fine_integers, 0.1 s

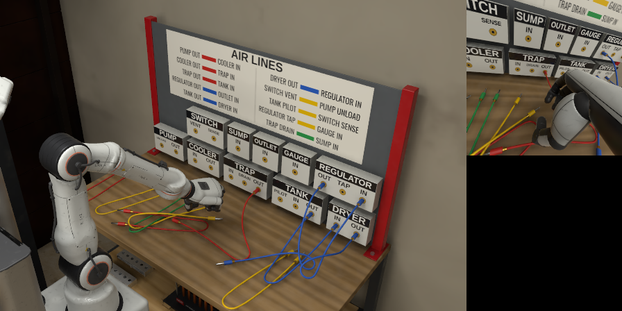R 583 17 115, 25 30 -92, 89 -44 10, 22, tips 24 36 154, 24 97 157, 9 62 105, -14 57 94, -31 55 84. Base. Camera -509 -989 1251, 66 53 -53, 62 -78 0
58322,1719,11512,-25025,-15950,-5750,2220,2410,3571,15431,2386,9691,15658,915,6151,10504,-1396,5698,9366,-3060,5512,8435,0,0,0

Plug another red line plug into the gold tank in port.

56513,5459,9389,-23002,-17464,-5747,2196,2397,3571,15482,2398,9713,15653,916,6149,10492,-1406,5776,9307,-3033,5504,8433,-1,4,0
